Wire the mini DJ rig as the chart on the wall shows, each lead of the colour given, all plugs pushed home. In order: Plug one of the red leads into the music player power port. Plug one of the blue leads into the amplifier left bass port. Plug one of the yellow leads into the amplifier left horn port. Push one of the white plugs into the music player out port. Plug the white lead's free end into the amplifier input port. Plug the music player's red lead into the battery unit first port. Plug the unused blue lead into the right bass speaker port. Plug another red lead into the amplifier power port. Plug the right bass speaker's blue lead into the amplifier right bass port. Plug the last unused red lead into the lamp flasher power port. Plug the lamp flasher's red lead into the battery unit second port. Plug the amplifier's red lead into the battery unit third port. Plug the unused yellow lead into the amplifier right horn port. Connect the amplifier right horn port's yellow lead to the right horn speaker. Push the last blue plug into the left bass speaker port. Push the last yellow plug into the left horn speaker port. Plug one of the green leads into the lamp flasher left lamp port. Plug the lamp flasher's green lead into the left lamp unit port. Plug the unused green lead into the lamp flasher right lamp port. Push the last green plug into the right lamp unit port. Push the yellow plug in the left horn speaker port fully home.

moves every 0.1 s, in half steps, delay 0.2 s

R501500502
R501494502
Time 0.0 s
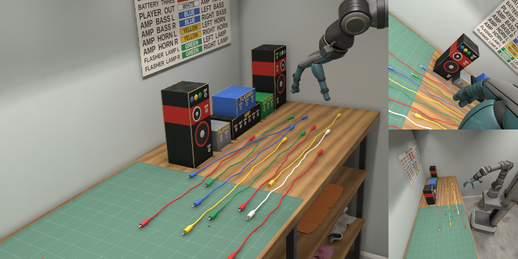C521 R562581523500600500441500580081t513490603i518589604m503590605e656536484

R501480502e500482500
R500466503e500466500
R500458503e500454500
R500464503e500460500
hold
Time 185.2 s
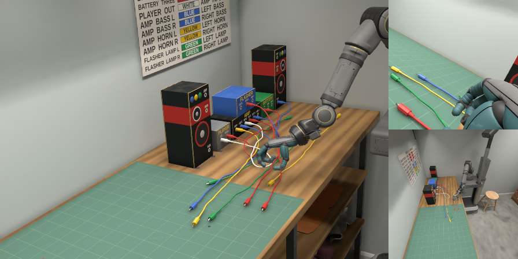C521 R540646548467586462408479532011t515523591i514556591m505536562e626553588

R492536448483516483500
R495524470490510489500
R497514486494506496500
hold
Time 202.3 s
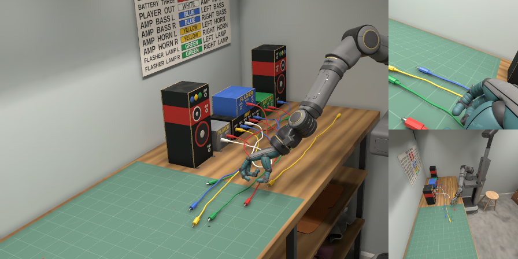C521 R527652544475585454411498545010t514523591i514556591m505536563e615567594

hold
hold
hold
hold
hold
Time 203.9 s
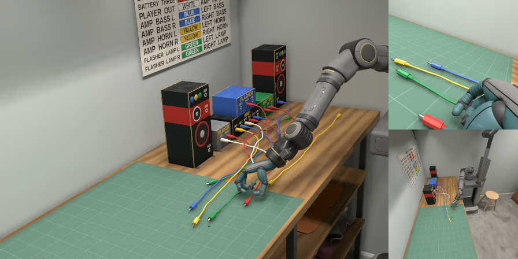C521 R524659537475585453410497543010t514523591i514556591m505536563e612576590

hold
hold
hold
hold
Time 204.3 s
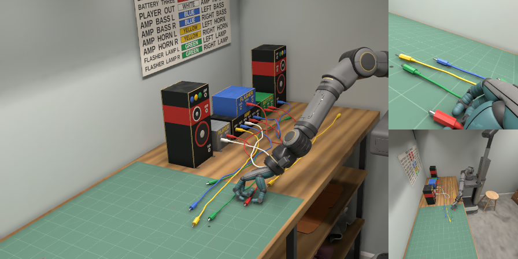C521 R523662535475585453410497543010t515523590i514556591m505536563e611582588

Rt500504500i501495500
hold
hold
Ri500495500
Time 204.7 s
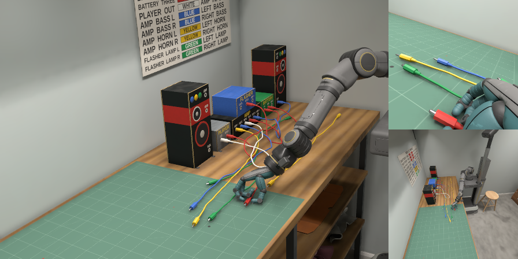C521 R523663535475585453409497542008t515525590i515554592m505536563e611582588

Ri500495500
Rt499502501i500495500
Rt499499500i500499499
Rt500503499i501497498m500500498
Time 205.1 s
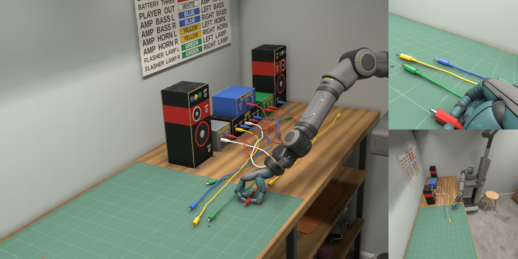C521 R523663535475585453410497542003t515527590i515549592m505536563e611582588

Rt500506497i501495496m500500497
hold
Rt500507497i501493497m500500497
Rt500507498m500500497
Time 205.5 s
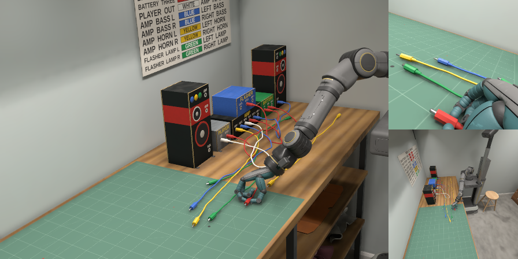C521 R523663535475585453410497542002t516527589i515548591m505536560e611582588

R499498504
R501494504m500500497
R502484506
R502472506t500506498i501495497m500500497
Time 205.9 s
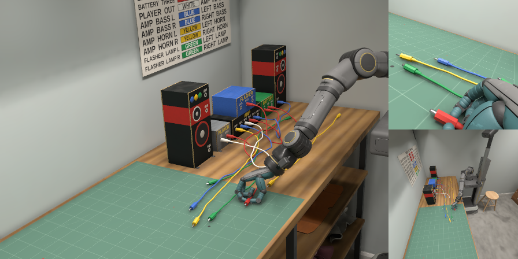C521 R523663535475585453410497542001t516528589i515548591m505536557e611582588

R503458508t500503499i501497499
R503448508t500502499m500501498
R503444509
R503446508m500501500
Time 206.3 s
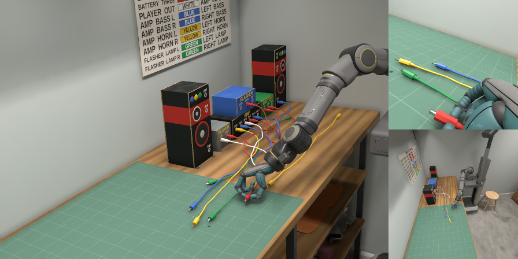C521 R523659535475585453410497543002t515528590i516548592m505536554e612579589

R503458508
hold
hold
R503496501500498500500
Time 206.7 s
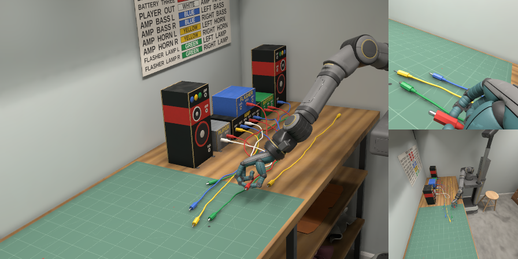C521 R523651536475585453410497543003t515527590i516548592m505537554e613573591

hold
hold
R503482509500504500500
R508468521499510498500
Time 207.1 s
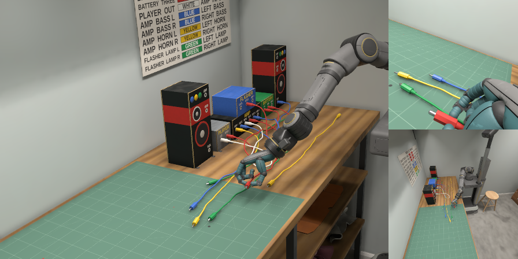C521 R523650536475585453409497542003t515527590i516548592m505538554e613572591

R515454541499518496500
R523448564497522492500
R531448591497528491500
R540450611494532489500t501504499
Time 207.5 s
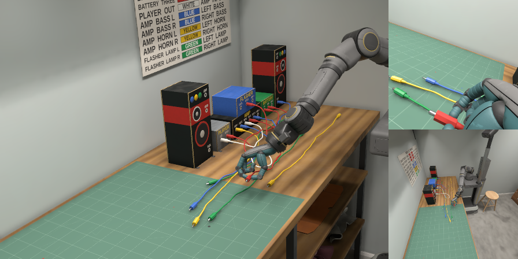C521 R525646540474585454412498547003t515527590i516548592m505538554e614569592

R544456627494536489500t501505499i500496498e546420545
R547460636494538489500t501506498i500495497m500500499
R549466640494540489500i501494497
R550472642494540489500t501507497
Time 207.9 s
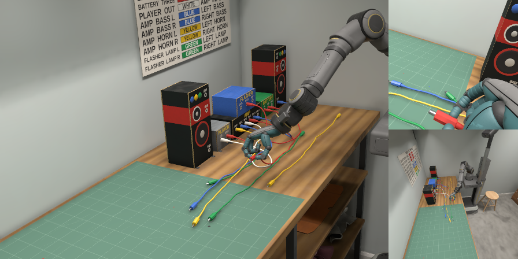C521 R530638557470585456421504562002t515528590i516548592m505538554e620557599

R550478643492540490500i501493497
R550482643492540490500t502508496i501492496
R552486643492540490500
R552488643490540491500
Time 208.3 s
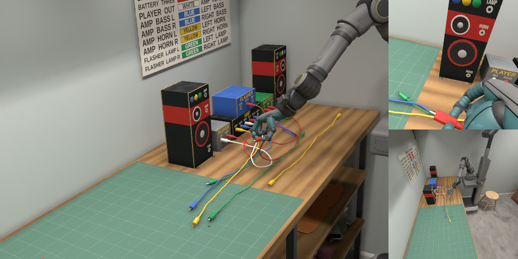C521 R538633579465585460437510577002t515528590i515548592m505537553e628546606

R553490645490540491500
R551492645489538493500
R550496643489538493500
R550498643489538493500t500506498i501494497
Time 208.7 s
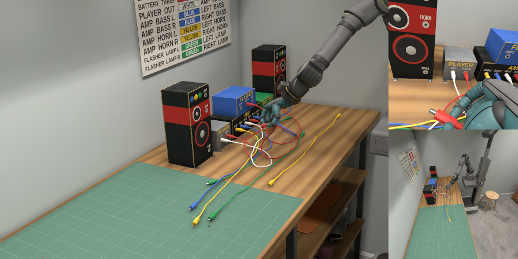C521 R546631601461584463455517588002t516528590i515548592m505537553e636540612

R550502642489540493500t500504499i501496498
R550504642490540495500t500503499
R548506642490540495500m500500501
R548508644490538495500
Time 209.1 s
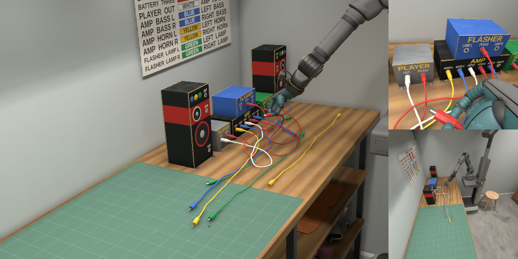C521 R553631624456583467475524594002t516528590i515548592m505537553e642537617

R548510644489538498500i500496498
R548514642489538498500
R548516642489540498500
R547520640489540498500
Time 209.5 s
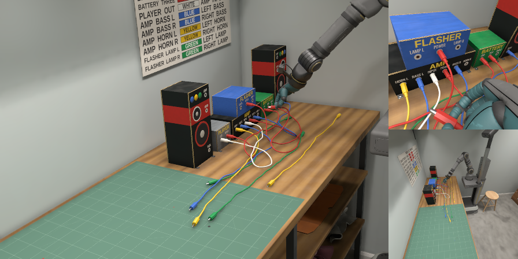C521 R560633647451582472496530595002t516528590i515548592m505537554e645537622

R545522641487540500500
R545526641488538502500
R543530642488538502500e496530559
R543534640488538502500m500500501
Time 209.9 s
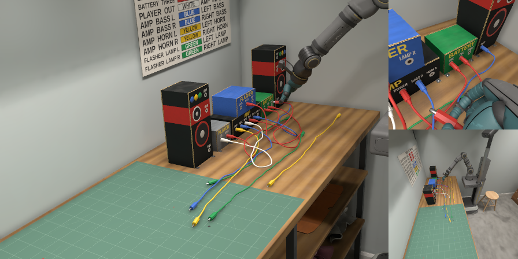C521 R567636669446581477516537592002t516528590i515548592m505537554e646539630

R538540639490540502500
R535546636491540503500t501505498i501495498m500500499
R528550628491538503500t501506498
R521554616491534505500t500507498i501494497
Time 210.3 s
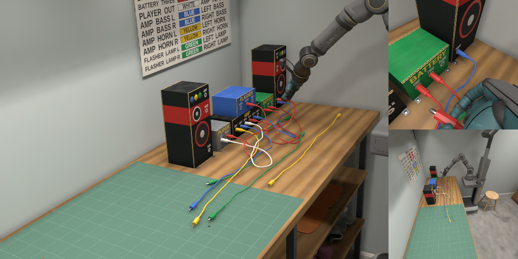C521 R574641691441579484534543584002t516528590i515548592m505537555e646544641

R510554597493528505500t500507497i501493496
R498550577495522504500t500508496i501492495
R490540555
R488530536i502492496
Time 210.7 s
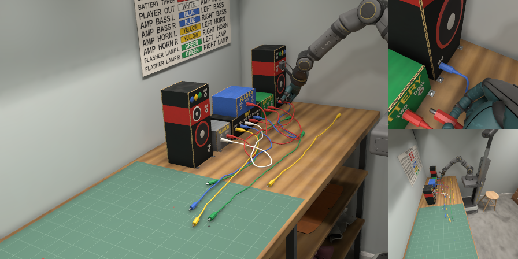C521 R576650709437577491548548574002t516528590i515548592m505537553e644554652

R490518521t501507497
Rt500506498i501493497
Rt500504499i500495498
Rt500503499i500496498
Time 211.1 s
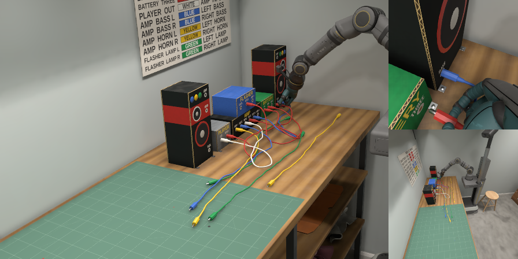C521 R575655715436577493550549571001t516529590i516548592m505537553e642562656

Rm500500501
hold
hold
hold
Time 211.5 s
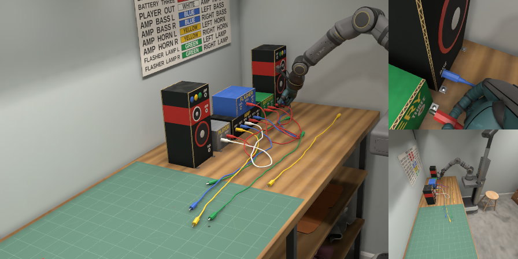C521 R575655716436577493550548571002t515528590i515548592m505537554e642562657

R499498498
hold
hold
R500500500
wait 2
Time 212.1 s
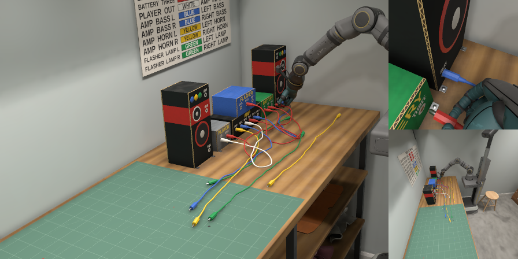C521 R574655715436577493550548571002t515528590i515548592m505537554e641562656

R497500503497496497500t501504498i501495497
R493500505496492495500
R491500505496492495500
R491500505
R491500505
R491500505
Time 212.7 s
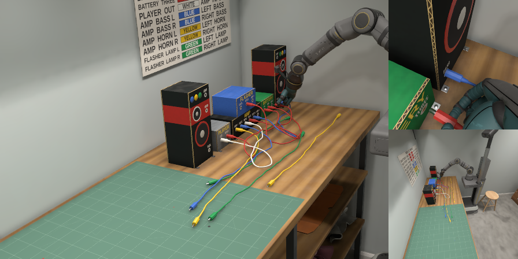C521 R574655716438578490549549572002t516528590i515548592m505537554e642564658

R491500505
R492498507
hold
R495498504t501505498m500500499
